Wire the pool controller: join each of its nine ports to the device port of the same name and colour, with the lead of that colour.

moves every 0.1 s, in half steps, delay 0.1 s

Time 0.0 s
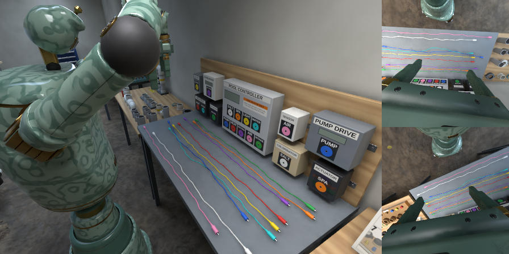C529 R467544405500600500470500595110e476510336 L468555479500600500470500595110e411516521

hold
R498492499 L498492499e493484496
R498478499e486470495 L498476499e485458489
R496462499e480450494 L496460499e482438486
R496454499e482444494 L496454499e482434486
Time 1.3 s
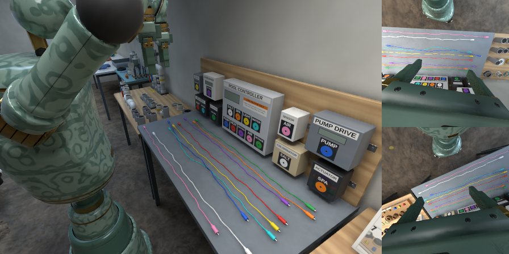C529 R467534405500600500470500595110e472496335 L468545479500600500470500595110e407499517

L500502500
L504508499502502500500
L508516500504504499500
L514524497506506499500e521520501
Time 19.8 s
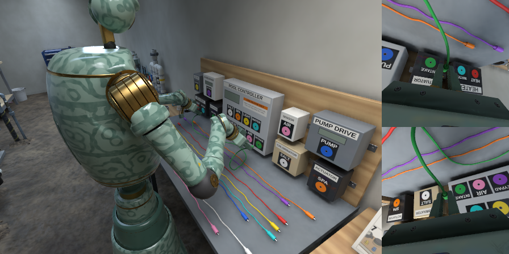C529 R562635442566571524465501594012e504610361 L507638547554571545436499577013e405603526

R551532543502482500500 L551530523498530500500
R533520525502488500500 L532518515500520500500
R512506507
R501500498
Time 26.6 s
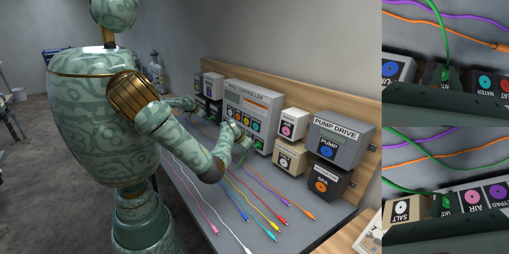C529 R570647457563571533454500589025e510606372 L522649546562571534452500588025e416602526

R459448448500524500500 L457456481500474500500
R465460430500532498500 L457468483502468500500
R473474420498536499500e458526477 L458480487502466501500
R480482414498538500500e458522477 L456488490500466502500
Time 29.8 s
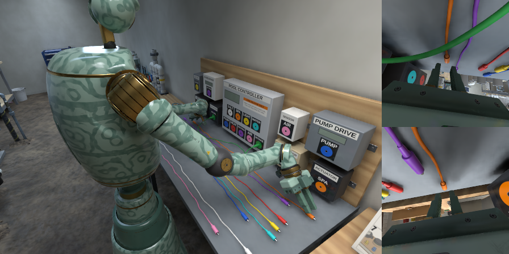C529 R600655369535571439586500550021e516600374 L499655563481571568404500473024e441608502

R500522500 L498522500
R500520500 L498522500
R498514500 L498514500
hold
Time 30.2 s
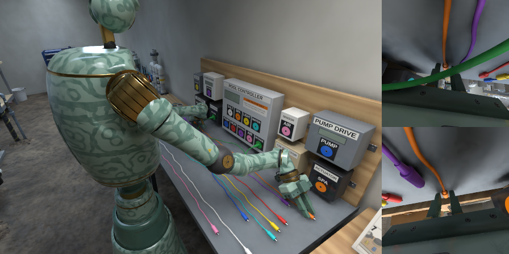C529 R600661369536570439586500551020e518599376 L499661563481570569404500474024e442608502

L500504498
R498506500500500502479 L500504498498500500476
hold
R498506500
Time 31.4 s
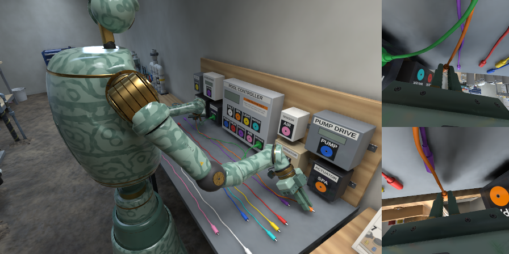C529 R598653372550571450571500570012e509606363 L501649555494571570400501491013e433613500

R485460495500462500500e477498421 L530452417500538500500
R482462492500462500500e477492421 L529454415500538500500
R481464490500462500500e479484421 L531456413500538500500
R483466490500462500500e483476420 L531454413500538500500
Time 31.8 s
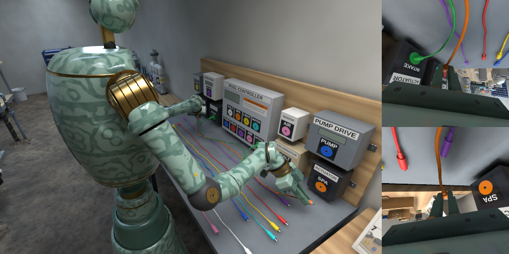C529 R595645372562570465549500587012e503607347 L506639539513571570402501518013e429616496

R488472491500464500500e488468425 L529456413498538500500
R492476494500462502500 L531456413498540500500
R500480498500462502500 L531454413500538500500
R502486501500462500500 L531456413500538500500e511500485
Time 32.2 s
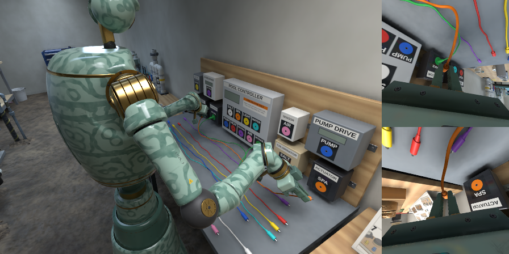C529 R592638370569570483523500597012e500600331 L513629520532571563411501545013e428617492

R510492506502462500500 L534458416498538500500e517498492
R517498510502462500500 L537460423498538500500e524494496
R526506514500462502500 L553468436498538499500
R533510517500462502500 L567476451500538498500
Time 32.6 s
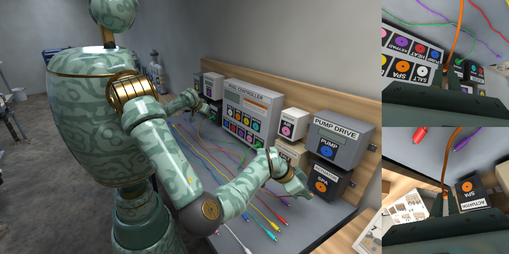C529 R594637371571571503496500600012e502592321 L520620502548571552427501568013e431616489

R538518522500462500500 L578488473500534500500
R543524525502462500500 L583500495498528500500
R548528528502462500500 L580508510498524499500e544464547
R547526526500464500500 L572510518498520499500e538464547
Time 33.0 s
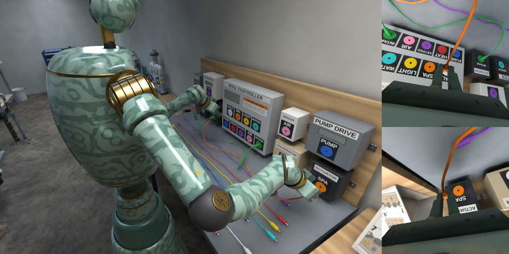C529 R601640375568571520472500596012e507587322 L533617495558571540443500582013e441611494

R530516515500478500500 L543506515e523478527
R512504505 L516502507
R498500500500498500500
hold
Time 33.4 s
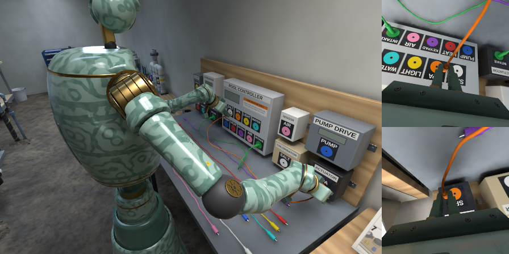C529 R609644379563571533453500588012e513586327 L545619497563571532453501588013e446606500

L499500502500500500500
hold
hold
L500500502
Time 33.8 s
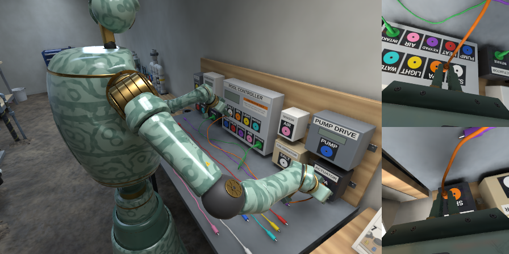C529 R609644379562571533453500588012e513586327 L545619497563571532453501588013e446606500

L502500501
hold
hold
hold
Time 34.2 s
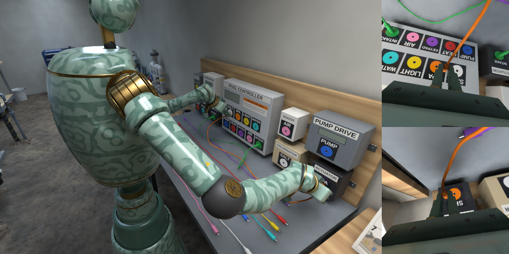C529 R609644379562571533453500588012e513586327 L546619497563571532453501588013e447606500

R501504514 L511506493
R503512530 L523514486
R506516535 L529516485
R507514531 L528514489
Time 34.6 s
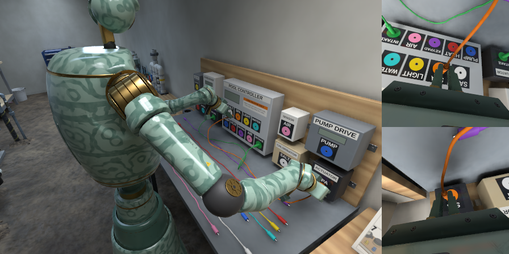C529 R609646383562571533453500588012e514587329 L549621496563571533453501588013e448605499

R511508522 L524508496
R514500517 L519500504
R517498512 L516498508
R517498510 L517498510
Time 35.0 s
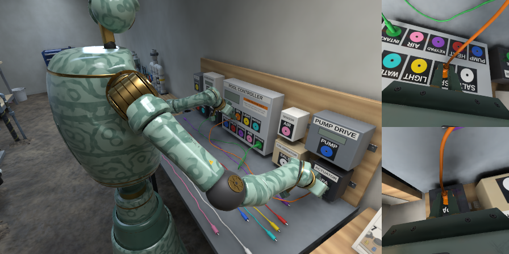C529 R612647388562571533453500588012e516590335 L554622495563571532453501588013e452603498

R516500508 L516498508
R515500511500500500510 L519500510500500498510
R512500509500500500507 L519500510501500498507
hold
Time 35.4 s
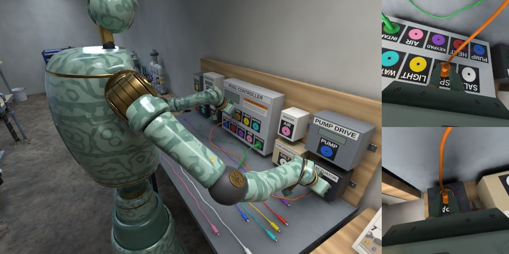C529 R615647389563571533453500588022e518590339 L557622497562571532453502588022e455601498

hold
R497500497 L498498499
R490504492 L488502495
R481506488 L479506491
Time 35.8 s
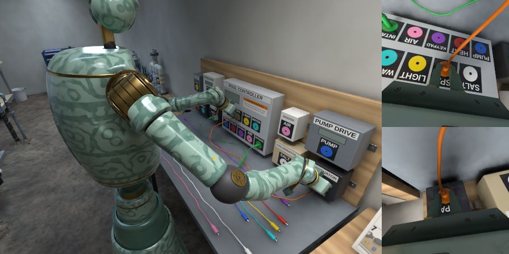C529 R615648389562571533453500588019e519590340 L557622497563571533453501588020e455601498

R474504488 L474506488
R474504486 L474506486
R474506488 L476506487e482512504
R477506489 L479506489e484510504
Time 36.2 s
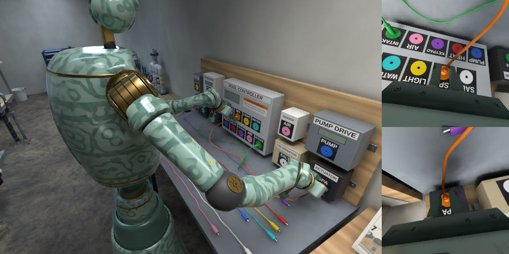C529 R611649387562571533453500588019e516590335 L553624495563571533453501588020e452604497

R484504493 L486504493
R493500497
hold
R500498500500500500490 L500498500500500500490
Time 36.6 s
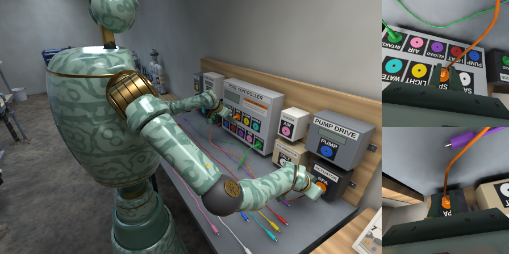C529 R608650386562571533453500588019e513590332 L550625493563571533453501588020e449605498

hold
hold
hold
R502500500 L500500500
R507500503 L505500505
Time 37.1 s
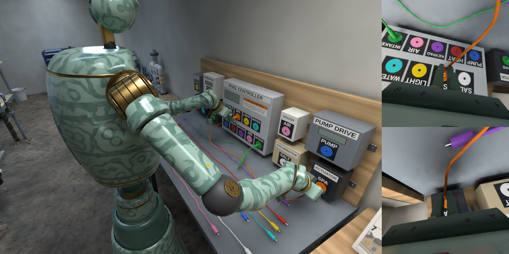C529 R608650386562571533453500588008e514590332 L550624493563571533453501588010e449605498

R512500507 L512500507
R514500509 L516500508
R517496510 L517498510
R524498513 L524498513
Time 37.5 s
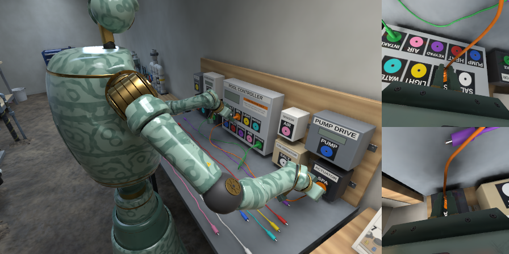C529 R609650386562571533453500588008e515591334 L551625494562571533453501588010e451604498

R524500515 L526500514
R522498513 L526498514
hold
hold
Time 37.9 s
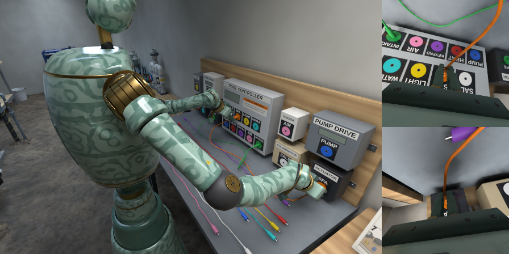C529 R610650386562572532453501588008e516591336 L552625494561572533453501588010e452603497

R522496513503500497495 L526498514501502496491
hold
R522496513
hold
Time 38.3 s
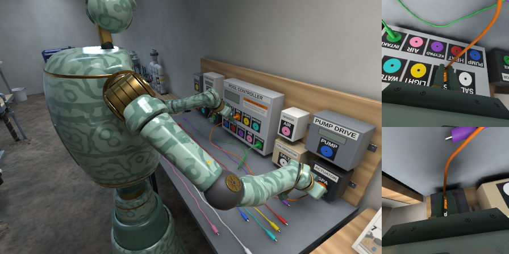C529 R610650386561572532453500588007e516590336 L552625494561572532453501588008e452603498

R519496512 L526498512
R508498506 L512500505
R498498499 L500500498
R495498497 L497500497
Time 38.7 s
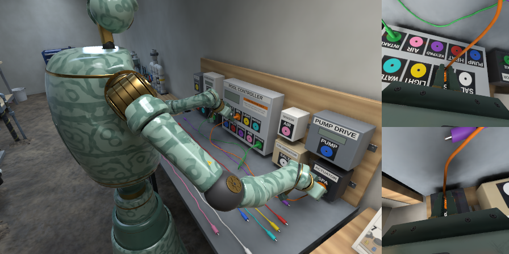C529 R610650386562572533453500588007e516590335 L552625494562572532453501588007e451604498

R496498499
hold
hold
R496496499500500500510 L498498499500500500510
